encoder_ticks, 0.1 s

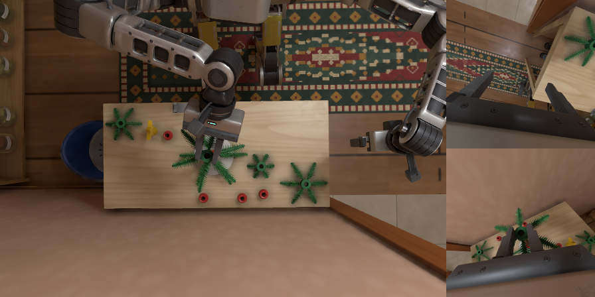R joints 149 23 -111 97 -84 86 84, 480 -116 1098, 71 -23 -67, -32 -95 0, 26. L joints 110 53 -90 83 -79 107 -148, 476 318 923, 0 0 -100, 0 -100 0, 110. Torso joints 222. Camera 478 -62 1836, -1 -2 -100, 7 100 -3
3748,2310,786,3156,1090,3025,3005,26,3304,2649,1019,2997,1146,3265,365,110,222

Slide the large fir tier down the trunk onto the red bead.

3739,2316,758,3214,1070,2991,3058,0,3304,2649,1019,2997,1146,3265,365,110,222
